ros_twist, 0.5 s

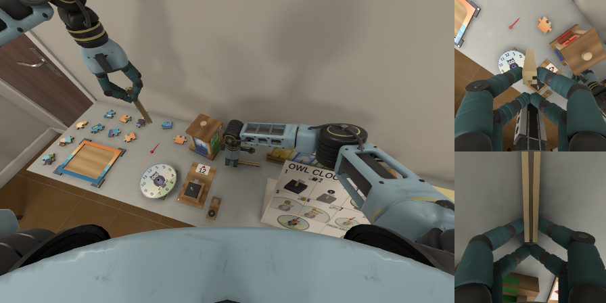R 447 -24 15, 0 0 -100, -99 16 0, 10, tips 18 -12 130, 19 14 131, -19 6 127, -19 -6 128. L 476 276 376, 0 -1 -100, 41 -91 0, 10, tips 19 13 131, 19 -14 131, -19 -6 128, -19 6 128. Base. Head 0 60. Camera 121 1 669, 50 0 -87, 0 -100 0

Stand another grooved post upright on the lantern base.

right_twist: {linear: {x: -0.002, y: -0.014, z: 0.049}, angular: {x: -0.11, y: 0.02, z: 0.00}}
right_gripper: {position: 0.000}
right_thumb: {thumb_x: 0.000, thumb_y: -0.016, thumb_z: 0.009}
right_index: {index_x: 0.000, index_y: 0.026, index_z: 0.014}
right_middle: {middle_x: 0.000, middle_y: 0.024, middle_z: 0.014}
right_ring: {ring_x: 0.000, ring_y: -0.022, ring_z: 0.012}
left_twist: {linear: {x: 0.000, y: 0.000, z: 0.000}, angular: {x: 0.00, y: 0.00, z: 0.00}}
left_gripper: {position: 0.000}
left_thumb: {thumb_x: 0.000, thumb_y: 0.002, thumb_z: 0.002}
left_index: {index_x: 0.000, index_y: 0.000, index_z: -0.002}
left_middle: {middle_x: 0.000, middle_y: 0.000, middle_z: 0.000}
left_ring: {ring_x: 0.000, ring_y: 0.000, ring_z: 0.000}
cmd_vel: {linear: {x: 0.000, y: 0.000}, angular: {z: 0.000}}
head: {pan: 0.00, tilt: 0.00}
